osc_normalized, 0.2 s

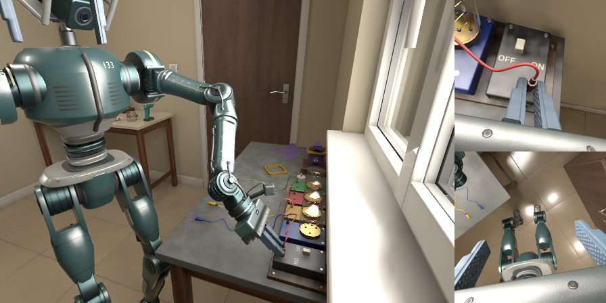R 400 -118 543, 0 0 -100, 0 -100 0, 110. L 658 179 62, 66 27 -70, 38 -92 0, 11. Base. Camera 897 -258 508, -64 68 -36, 73 68 -1

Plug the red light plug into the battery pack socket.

[0.000, 0.000, 0.000, 0.000, 0.000, 0.000, -1.00, 0.001, 0.001, -0.006, -0.004, 0.000, -0.003, 0.56, 0.000, 0.000, 0.000]
